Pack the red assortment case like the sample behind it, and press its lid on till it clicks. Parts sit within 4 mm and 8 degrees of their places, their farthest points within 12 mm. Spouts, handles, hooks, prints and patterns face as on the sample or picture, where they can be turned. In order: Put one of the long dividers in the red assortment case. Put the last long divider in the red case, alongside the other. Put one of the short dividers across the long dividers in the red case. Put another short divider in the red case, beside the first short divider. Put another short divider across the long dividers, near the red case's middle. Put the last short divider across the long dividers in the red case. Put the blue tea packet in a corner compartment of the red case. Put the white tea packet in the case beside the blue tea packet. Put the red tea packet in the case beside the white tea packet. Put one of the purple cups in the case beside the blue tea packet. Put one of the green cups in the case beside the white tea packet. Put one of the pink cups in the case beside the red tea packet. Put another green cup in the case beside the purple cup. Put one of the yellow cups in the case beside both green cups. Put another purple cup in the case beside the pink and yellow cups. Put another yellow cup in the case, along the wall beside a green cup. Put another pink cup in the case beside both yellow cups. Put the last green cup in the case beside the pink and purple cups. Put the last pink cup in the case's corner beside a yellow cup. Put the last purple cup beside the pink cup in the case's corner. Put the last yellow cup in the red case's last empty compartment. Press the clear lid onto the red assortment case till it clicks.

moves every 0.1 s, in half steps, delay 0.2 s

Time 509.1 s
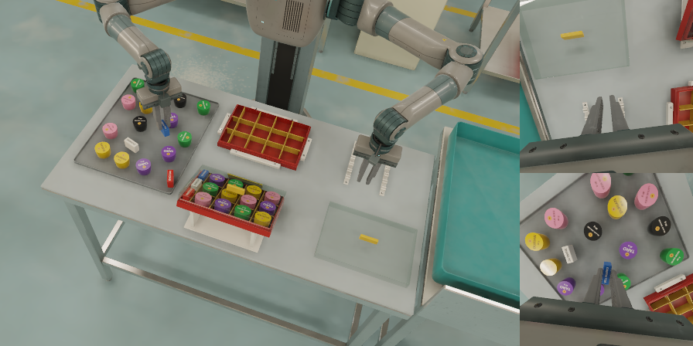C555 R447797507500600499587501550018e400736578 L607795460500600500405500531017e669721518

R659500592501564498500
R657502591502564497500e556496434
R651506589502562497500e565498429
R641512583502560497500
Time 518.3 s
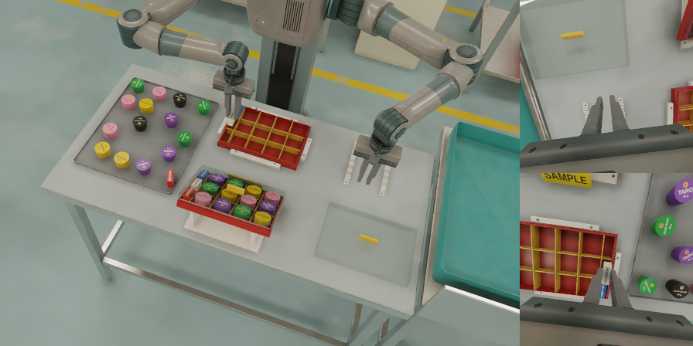C555 R502802525500600500405500532018e422739555 L608795460500600500405500531017e669721518

hold
hold
R498508503
R496520502
R498534503
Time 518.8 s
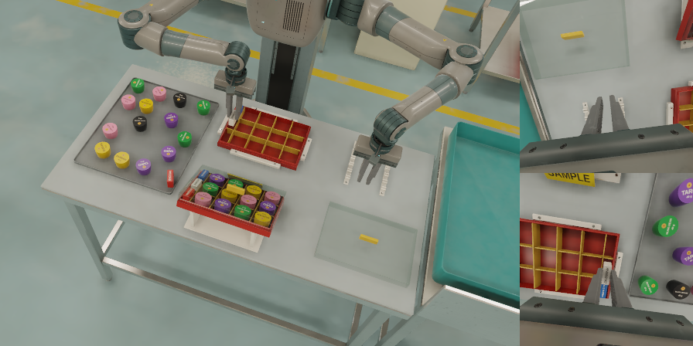C555 R502802525500600500405500531018e423739555 L608795460500600500405500531017e669721518

R499542502
R499536502
R499524502
hold
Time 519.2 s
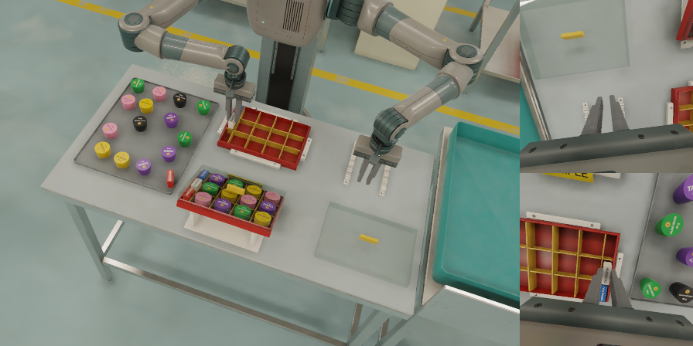C555 R502807525500600500405500531018e423742555 L608795460500600500405500531017e669721518

hold
hold
R500500503500502500510
hold
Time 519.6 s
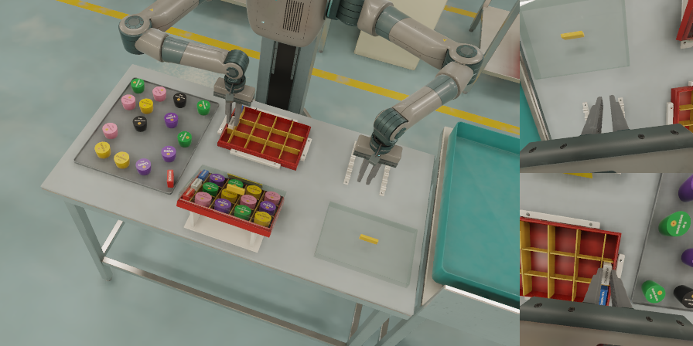C555 R502810525500600500405500531018e422744555 L608795460500600500405500531017e669721518

R499498502
R496490499500506500500
R493478492500514500500
R487454475498538499500e498466499
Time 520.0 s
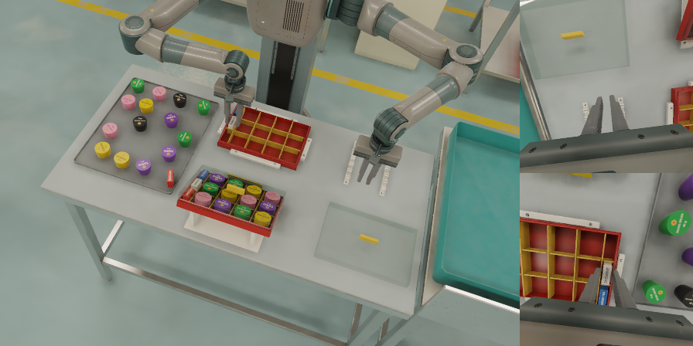C555 R502811525500600500405500531028e423744555 L608795460500600500405500531017e669721518

R479432456498560499500
R468420433500582500500
R461422420500592500500
R455440410500598500500
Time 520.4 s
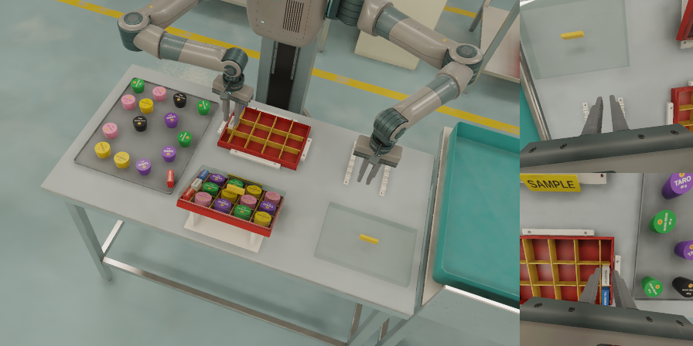C555 R500805521500600500412500548028e422740555 L608795460500600500405500531017e669721518

R451462409500600500500
R448480410498602499500
R444492412497602500500
R440496414499602502500
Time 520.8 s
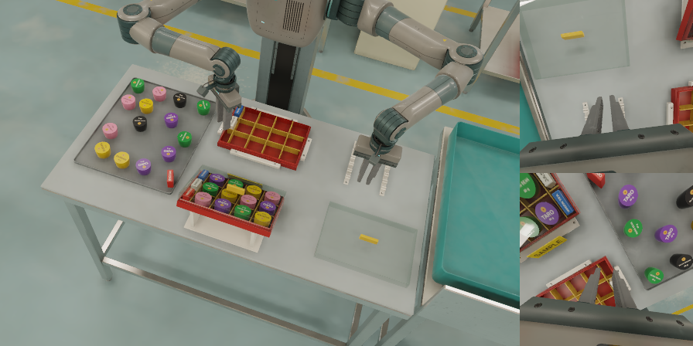C555 R493794507500600501451500587028e423733554 L608795460500600500405500531017e669721518

R435498417499602502500
R433498420499602502500
R429500422497602500500
R426508426497602500500
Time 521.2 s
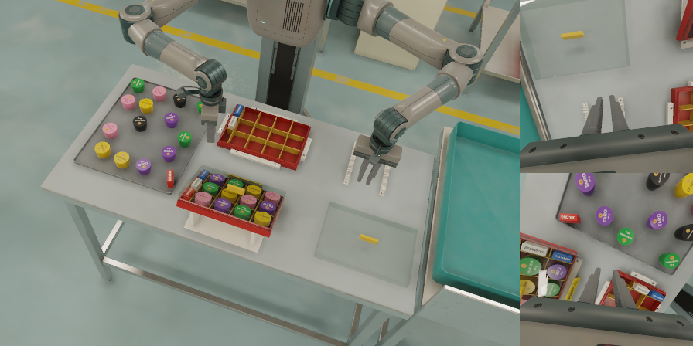C555 R484793491500600501509499600028e425732553 L608795460500600500405500531017e669721518

R422518427497602500500
R421530432499600502500
R422540435499600502500
R428546442499596502500
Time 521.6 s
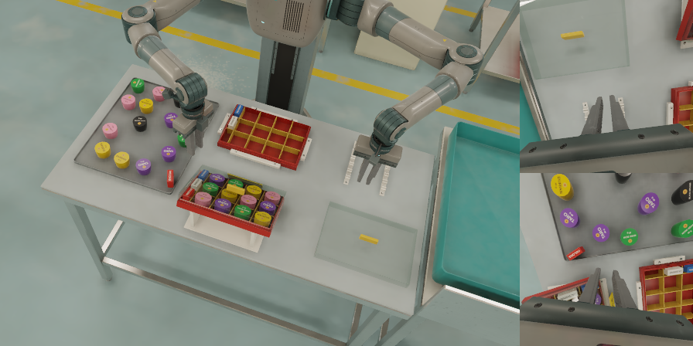C555 R472794478501600501564499577028e427733551 L608795460500600500405500531017e669721518

R435546450499588502500
R448538463499568502500
R462528474496546502500
R477518485496526502500
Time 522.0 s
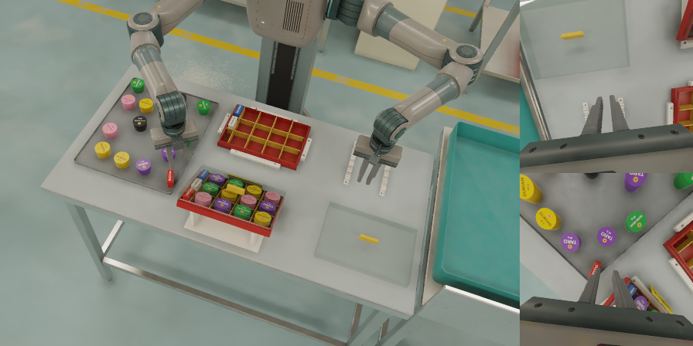C555 R459801468501600501595499530028e432736548 L608795460500600500405500531017e669721519

R488508493
R494502498
R497500500500500500500
hold
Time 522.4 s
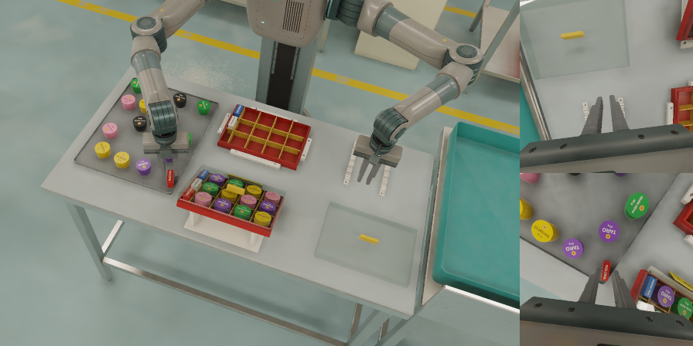C555 R454805464500600500600500509028e434738547 L608795460500600500405500531017e669721519

hold
hold
R499508504
R498520506
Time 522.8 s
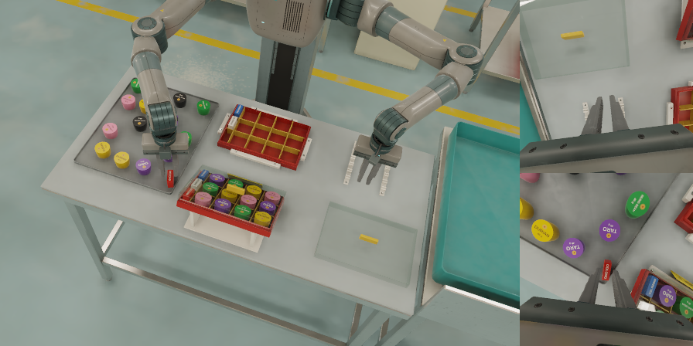C555 R454806463500600500600500509028e434738547 L608795460500600500405500531017e669721519

R498526506500502500500
R498522503
R500514503
R500506503
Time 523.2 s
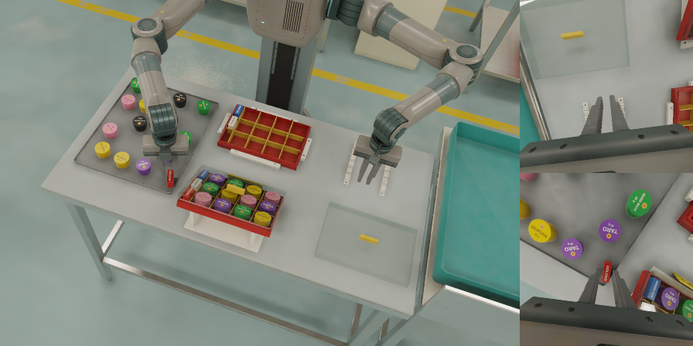C555 R454808464500600500600500509028e434740547 L608795460500600500405500531017e669721519

hold
hold
R498498503500500500495
hold
hold
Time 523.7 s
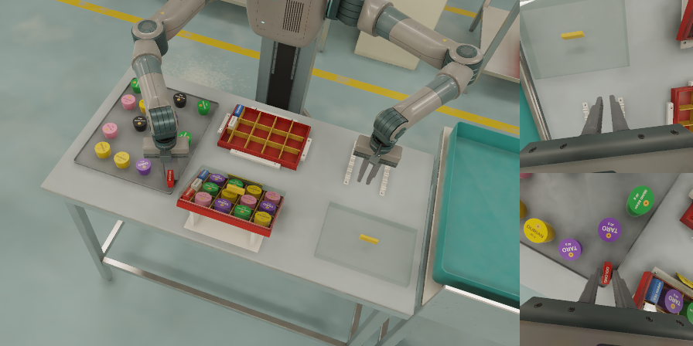C555 R454810463500600500600500508028e434741547 L608795460500600500405500531017e669721519

R500498503500500500495
hold
R499498504498500499495
hold
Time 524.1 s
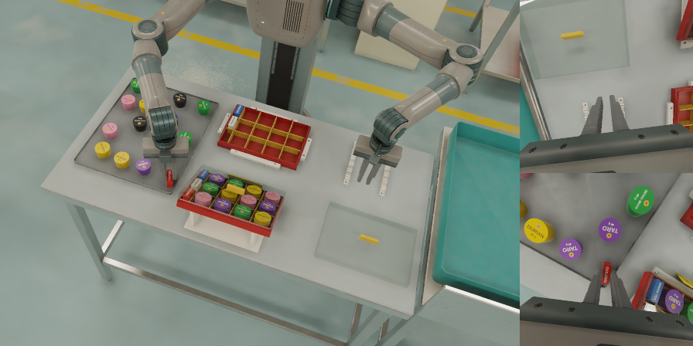C555 R454810463500600500600500508018e434741547 L608795460500600500405500531017e669721519

hold
R500496503
R500490503
R500478503
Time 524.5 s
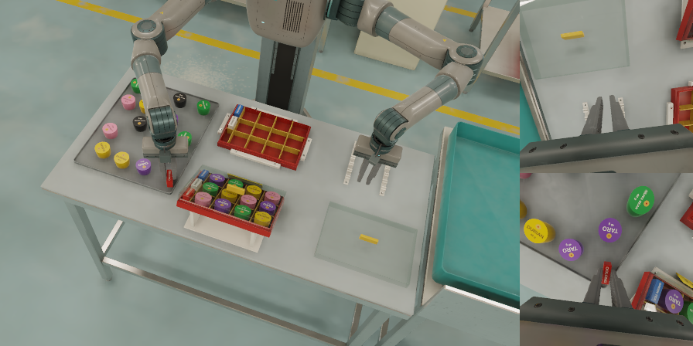C555 R454810464500600500600500508018e434741547 L608795460500600500405500531017e669721519

R503458510
R509442522500504500500
R523442548500512500500
R543454579500518500500
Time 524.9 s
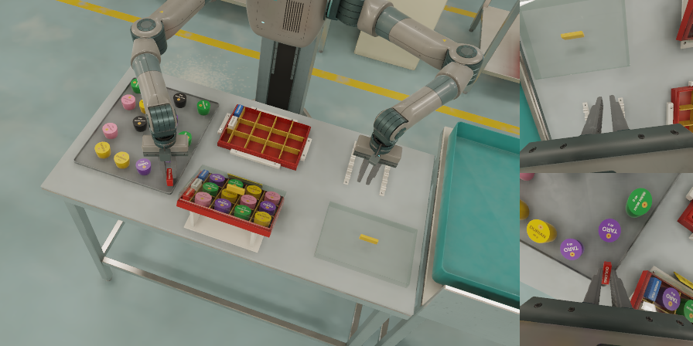C555 R454808464500600500600500508018e433739547 L608795459500600500405500531017e669721519

R564474610500524500500
R583488632501528498500
R601496638503530500500e457500533
R612498637504530498500e478502519
